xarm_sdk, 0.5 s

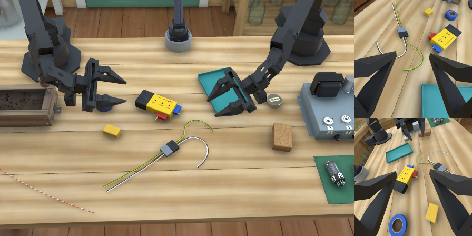R 382 -205 964, -5 88 -47, 98 -5 -20, 57. L 408 64 900, 15 -78 -61, -97 -23 5, 57. Camera 1097 -137 1737, -62 8 -78, 10 99 2
right.set_servo_cartesian([382.5, -205.0, 964.0, -156.7, -58.9, 66.7])
right.set_gripper_position(734)
left.set_servo_cartesian([408.1, 64.1, 899.7, 175.6, -52.2, -73.4])
left.set_gripper_position(734)

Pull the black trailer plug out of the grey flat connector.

right.set_servo_cartesian([440.8, -165.6, 917.7, -168.1, -46.8, 91.2])
left.set_servo_cartesian([436.4, -3.0, 879.7, 182.1, -40.0, -72.2])
